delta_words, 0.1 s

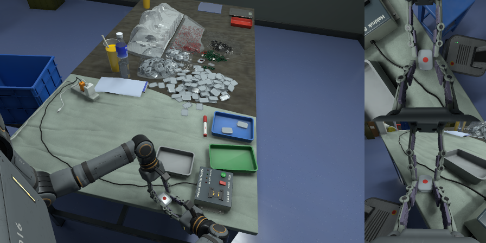R 2 847 374, -67 37 65, 69 0 72, 38. L -29 836 405, 31 91 -29, -70 0 -72, 47. Camera 865, 4 73 69, 100 -6 0

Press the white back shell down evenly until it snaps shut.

R away 1 tipaway 0 open 10 L left 1 up 11 tipaway 0 close 40
